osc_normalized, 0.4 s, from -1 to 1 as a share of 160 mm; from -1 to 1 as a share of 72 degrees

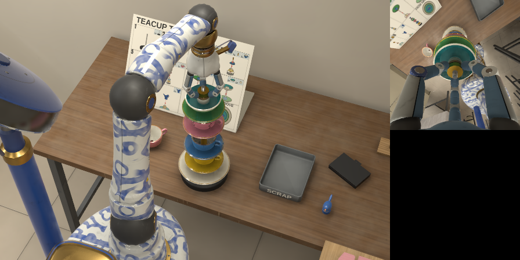R 486 -25 384, 0 0 -100, -92 -39 0, 29, tips 0 -22 147, 19 12 147, -20 11 147. Camera -632 -431 1686, 59 23 -78, 34 -94 -2

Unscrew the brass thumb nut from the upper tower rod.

[0.002, 0.003, 0.000, 0.000, 0.000, 0.508, 0.83, 0.000, 0.063, -0.023, -0.037, -0.029, -0.023, 0.075, -0.044, -0.030]
